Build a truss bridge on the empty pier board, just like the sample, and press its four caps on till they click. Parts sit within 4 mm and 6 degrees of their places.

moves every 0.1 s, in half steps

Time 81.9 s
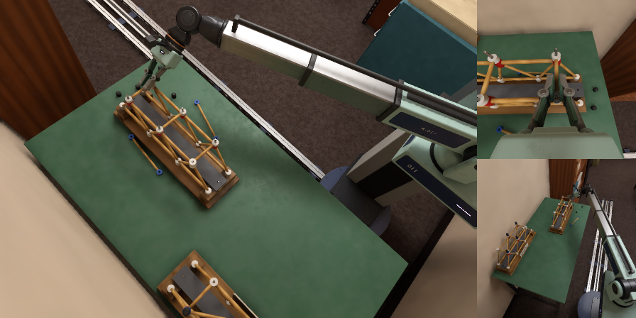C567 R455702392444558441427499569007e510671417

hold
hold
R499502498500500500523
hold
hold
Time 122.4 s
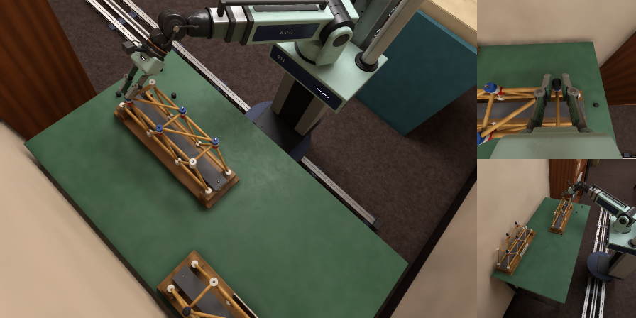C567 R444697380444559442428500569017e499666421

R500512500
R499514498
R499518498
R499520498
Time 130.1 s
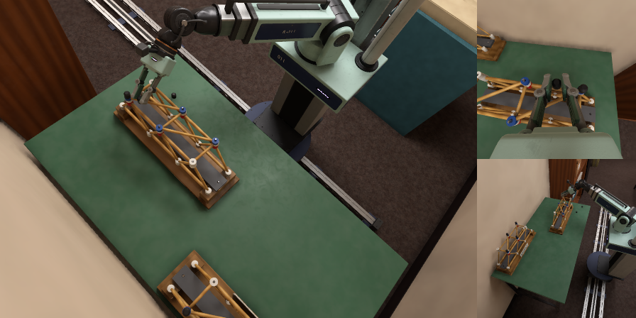C567 R455690372455557431416500554017e504662420

R577514409497488499500
R564508424497490499500
R550506442500492500500
R531508462500494500500
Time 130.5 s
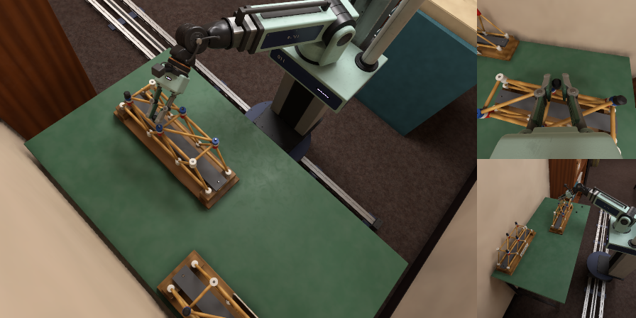C567 R467692358460557428413500549017e511664411

R517512479
hold
hold
hold
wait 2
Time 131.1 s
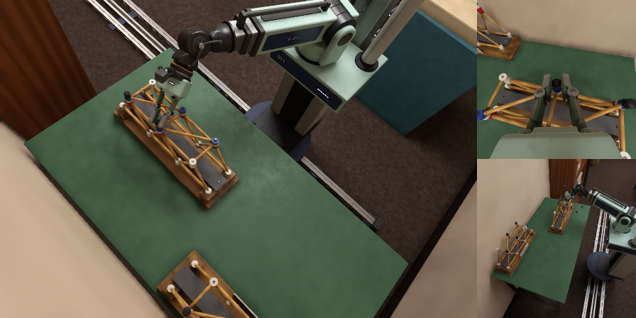C567 R469693356461557428412500548017e513665409

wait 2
R500502500
R500506500
R500508500
R500510500
R500510500
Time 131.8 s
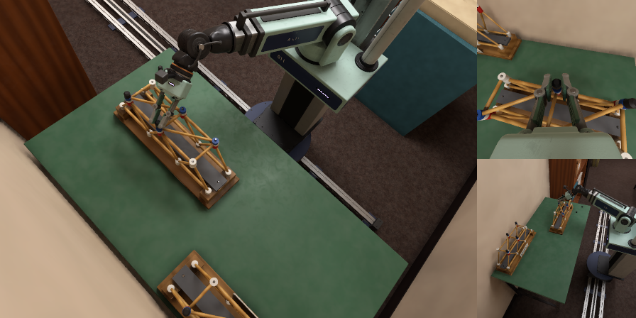C567 R469694356461557428412500548017e513666409

R500510500
R500510500
R500510500
R500512500
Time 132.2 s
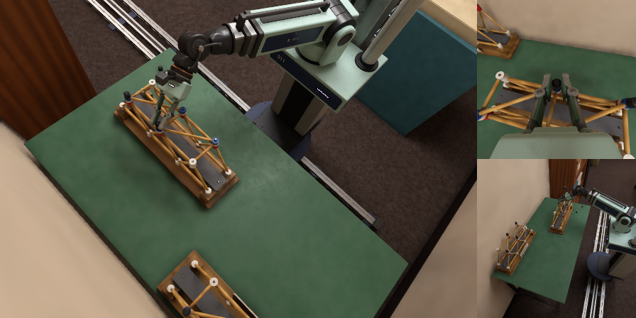C567 R469696356461557428412500548017e513667409

R500512500
R500512500
R500510500
R500512500
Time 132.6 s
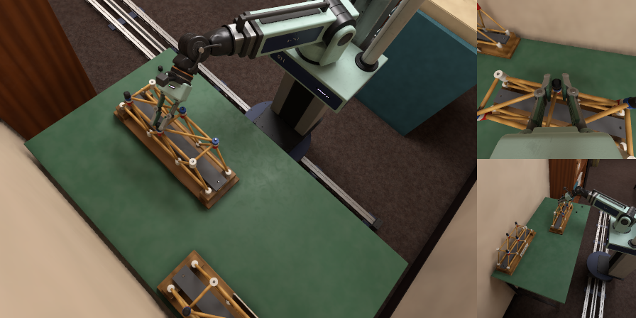C567 R469697356461556427412500548017e513668409

R500516500
R499518498
R499502498500500500500
R499502498502500499500
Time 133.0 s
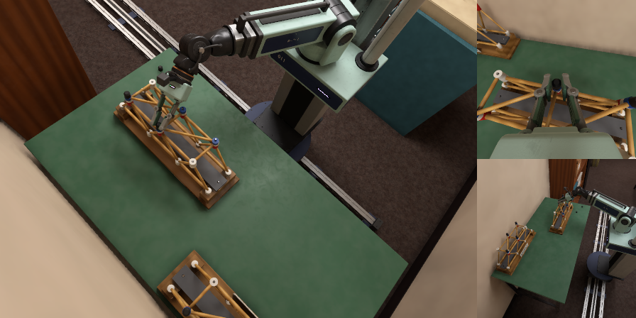C567 R469697356460555427412500548017e513669409

hold
hold
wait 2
R500502500501498497500
hold
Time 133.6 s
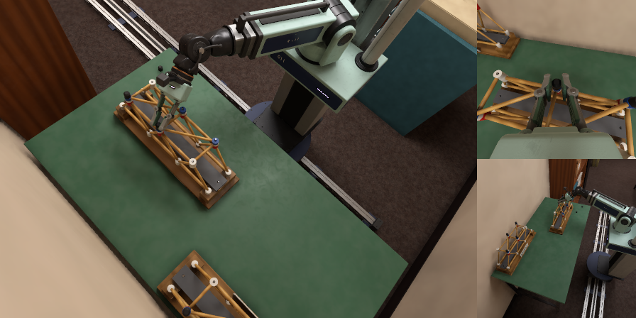C567 R469697356460556427412500548017e513669409

hold
R500502500502500499500
hold
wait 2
R500502500501500497517
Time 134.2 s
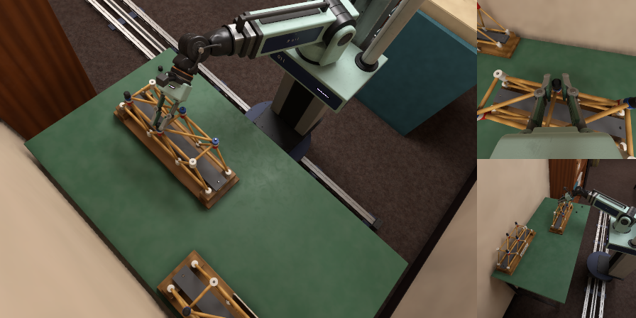C567 R469697356461557428412500548017e513668409

hold
hold
R500500500500500500500
R500496500
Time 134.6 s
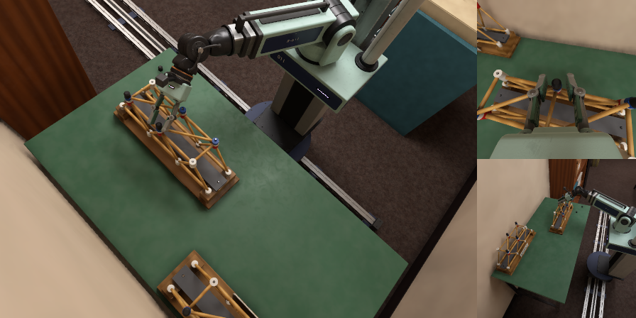C567 R469698356461557428412501548034e513668409

R500480500
R500458500
R499428507
R497408517
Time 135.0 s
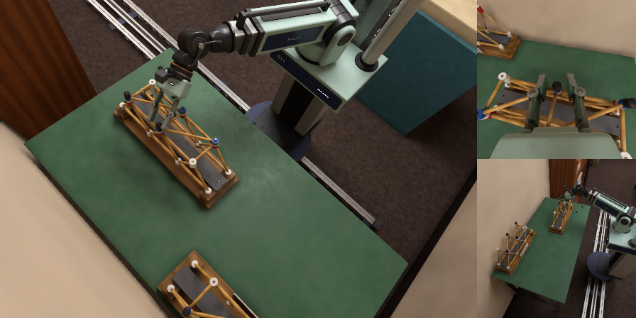C567 R469692357461557428412500548034e513664409

R493404543
R489418571
R484458600502500499500
R482502618
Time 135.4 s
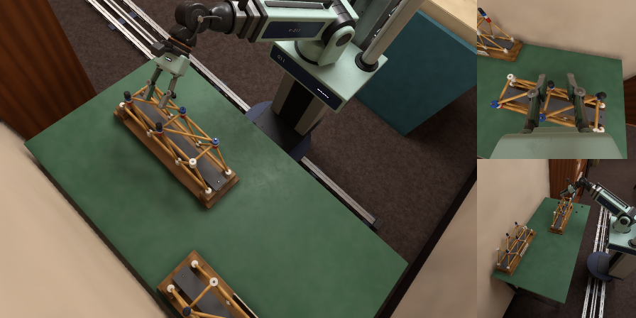C567 R467679366461557428412500548034e511653417

R475538622
R468556621
R464564618502500499500
R463570616
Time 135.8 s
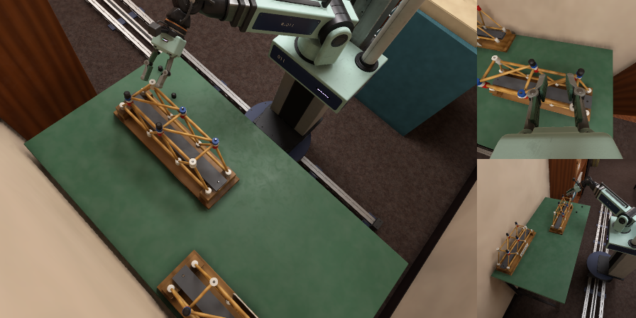C567 R462686386461558428412500547034e508659432

R470574615
R474576616502500499500
R481578617
R487578616504500498500
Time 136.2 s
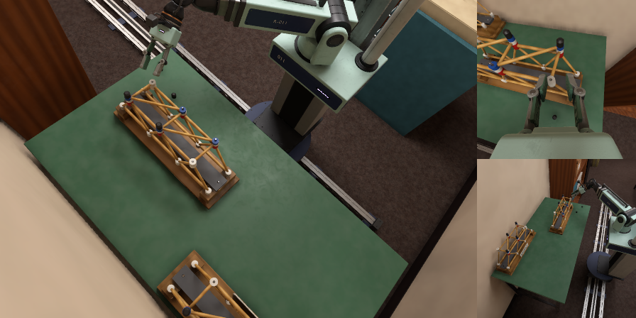C567 R458698405462558428412501547034e504668447

R494580615
R499582613
R502584614
R503586611504500498500
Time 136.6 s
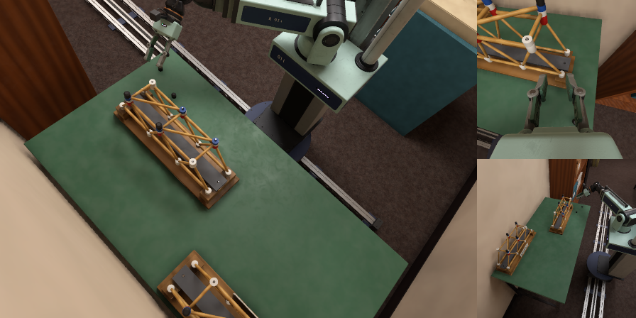C567 R457710421462559429412501547034e503678462

R498590609
R492592603
R490594588
R492590570
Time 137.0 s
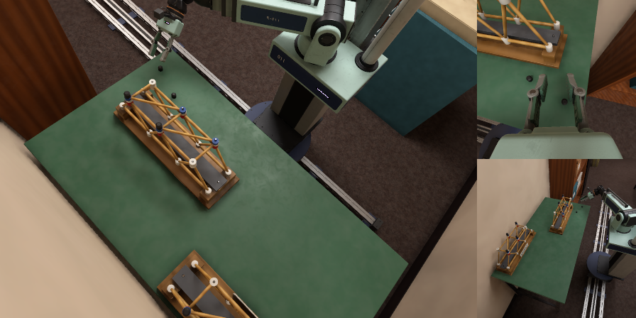C567 R456726440462560429412500547034e502690475

R495580546
R497566528
R497548512
R500532504
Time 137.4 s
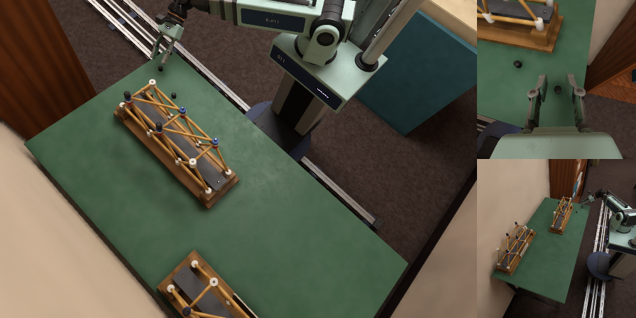C567 R455738446463560429412500547034e500699480

hold
R501508502
hold
hold
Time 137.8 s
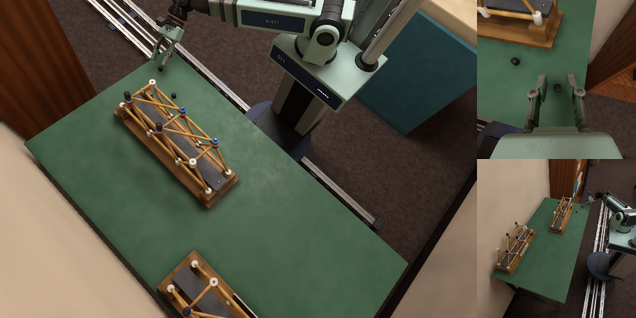C567 R455740447463560430412500547034e500701480

R500500500
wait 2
R499514498
R501528497503500501500
R499538498
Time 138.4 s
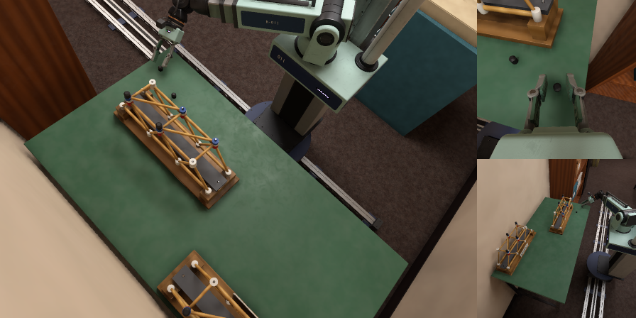C567 R455742446462561430412500547034e500702480

R500540500
R501534502
R501526502
R500516500
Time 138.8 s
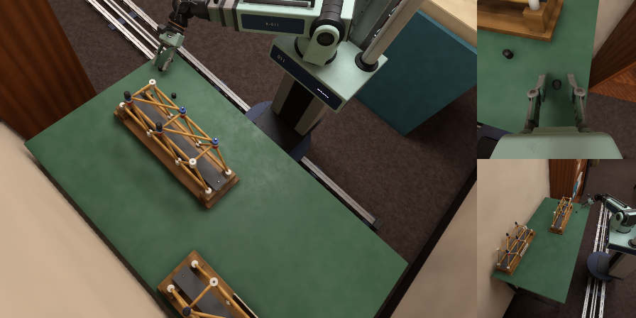C567 R455747446462561430412499547034e500706480

R500510500
hold
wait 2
R500500500500500500466
hold
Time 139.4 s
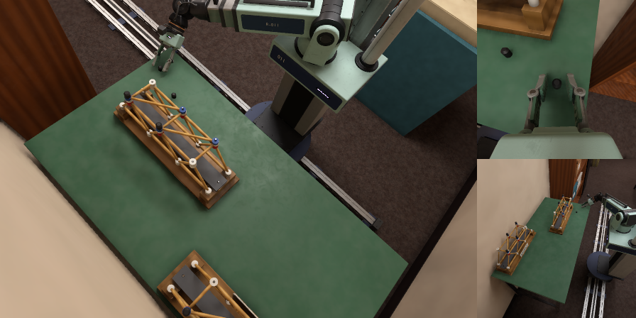C567 R455748446462561430412499547034e500707480

hold
hold
hold
hold
R500498500
